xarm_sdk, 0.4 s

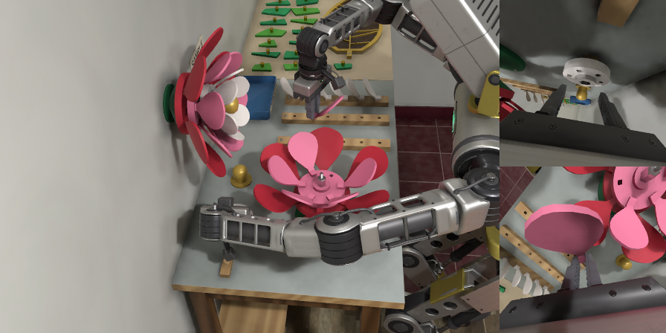R 451 -78 204, 2 -1 -100, 33 94 0, 12. L 604 180 67, 11 -76 -65, 99 14 1, 60. Base. Camera 209 1012 1086, 27 -67 -69, -95 -28 -10
right.set_servo_cartesian([451.1, -77.5, 204.0, -179.9, 1.1, 160.8])
right.set_gripper_position(96)
left.set_servo_cartesian([604.1, 179.8, 67.4, 179.5, 49.8, 97.4])
left.set_gripper_position(464)
base.move(0.0, 0.0, 0.0)

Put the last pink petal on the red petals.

right.set_servo_cartesian([414.0, -5.3, 229.0, -180.2, 1.0, 206.3])
right.set_gripper_position(73)
left.set_servo_cartesian([603.3, 179.6, 66.6, 179.6, 49.8, 97.5])
